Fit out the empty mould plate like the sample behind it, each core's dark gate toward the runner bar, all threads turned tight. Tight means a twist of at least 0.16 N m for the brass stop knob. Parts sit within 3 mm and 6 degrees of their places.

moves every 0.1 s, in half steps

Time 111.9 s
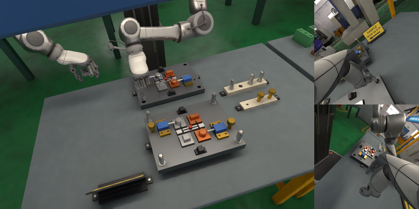C547 R412621409500600500598500520030t513519634i516583636m507547580r489543571e344501426 L467633397500600499473501596002t516463634i517438635m507452568r489454560e535604465

L503500503498500501500t504470487
L507502506496500505500t504470487
L507506506496500507500t504470487
L505508504498500506500t504470487
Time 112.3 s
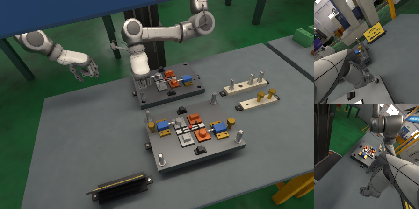C547 R412621409500600500598500520030t513519634i516583636m507547580r489543571e344501426 L467634397497600497473502596002t516463634i517438635m507452568r489454560e537605467

L503510503t504470487e507498498
L501510502t504470487
L501512502t504470487
L501520502t504470487
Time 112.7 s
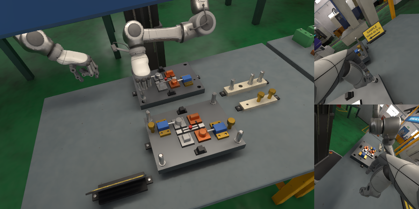C547 R412621409500600500598500520030t513519634i516583636m507547580r489543571e344501426 L467636397496600496473502596001t516462633i517438635m507452568r489454560e538605467

L503528503t504470487
R502498501 L503532503t503470487
L503526503t503471487i506531484
L501506502t502475489i505524487r499500500
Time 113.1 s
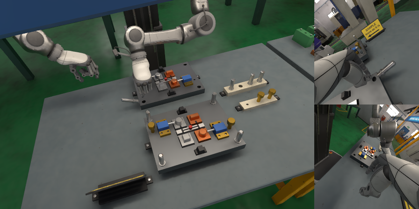C547 R412621409500600500598500520030t513519634i516583636m507547580r489543571e344501426 L467641397496600497473502596000t518456632i519446633m507452568r489454560e538606469

Lt499505503i499493503m499501512r500503511
Lt499502503i499497503
Lt500500502i500499502
Lt500496501i500503500
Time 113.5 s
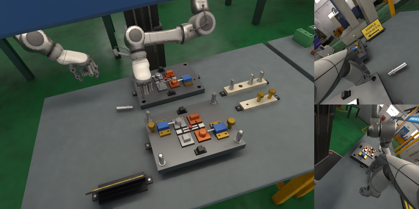C547 R412621409500600500598500520030t513519634i516583636m507547580r489543571e344501426 L467641397496600497473502596000t517458635i518443636m506453580r489457571e538606469

Lt501490497i502511496r500500499
Lt502478491i504523490m500500497r500500497
Lt504469485i507532484
Lt504478491i504523490m501500497r500500497
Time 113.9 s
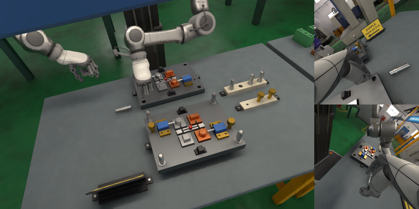C547 R412621409500600500598500520030t513519634i516583636m507547580r489543571e344501426 L467641397496600497473502596000t518455634i518445635m506453577r489457568e538606469

L501484502499500502500t503488495i503513495m501500497r500500497
L501470502t501497498i501503499m500500497r500500497
L501476502499500502500t500498498i500502499m500500497r500500497
Lm500500497r500499498
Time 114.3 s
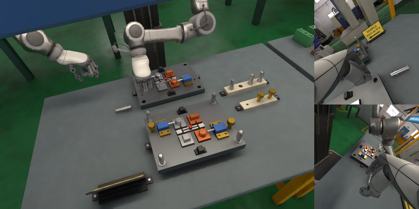C547 R412621409500600500598500520030t513519634i516583636m507547580r489543571e344501426 L467637397495600497473502596000t517457634i519444636m507453574r489456565e538605468

hold
Ri500498500 L501498502m500500499
R504500501498498499500t501504500i500495500 L510496503t500500499i500499500m500500501r500500501
R506502500496492499500t501505500i500494500 L520494502500502500500t498511501i499487502m500500504r500500504
R509508498492484498500e500518494 L544492500500504500500t496522500i498477502m500500506r500501506
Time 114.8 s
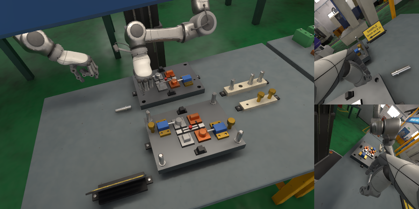C547 R412621409501600499597500523025t514522634i516579636m507547580r489543571e345502426 L469637397495600497473502596000t517459633i518442636m507453573r489456565e540606469

R514512496488478497500t500501500i500497500e500526492 L571488500500506500500t496523500i498474500m500500506r500501506
R518516495485474496500t500506499i500492498m500500499r500500499e503532488 L590484499500508500500i499483499m500501504
R519518493483468493500t500501500i500499500m500501500r499500500e501538490 L605482497501510498500m500500502
R519520493483466493500t500501500r500500501e495544494 L611482497501510498500t500501500
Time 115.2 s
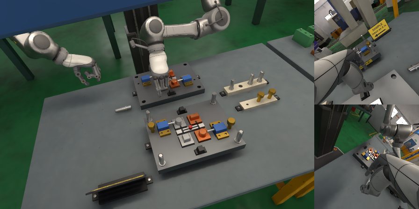C547 R415624407504599490592500539019t514525634i517573635m507547580r489543571e345508424 L485634397495600497478502598029t513481633i516417636m507453579r489457571e557604472

R517520492484468491500r500500501e497544495 L609480498501510498500i500500499
R517520492484468489500e503536490 L609480498501510498500
R517520492484468489500e508536488 L611480497502510499500i500501500
R517520490486466490500e508534486 L611480497502508499500i500501500
